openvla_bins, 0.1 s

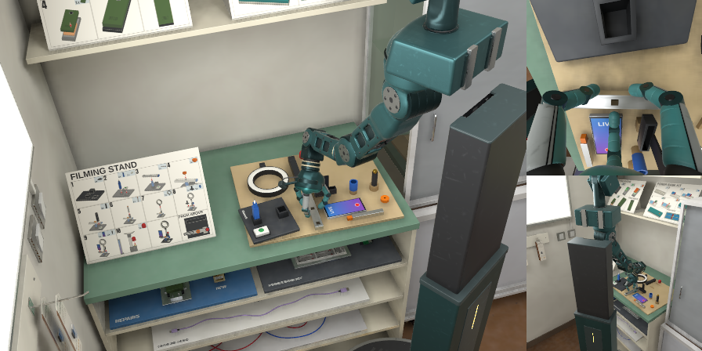R 158 105 1959, 7 77 64, 32 -62 72, 51, tips 0 -33 152, 29 17 152, -30 17 152. Base. Camera 1375, -7 -77 -64

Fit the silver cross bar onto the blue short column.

128 130 129 128 128 128 89 128 128 128 128 128 128 128 128 128 128 128 128
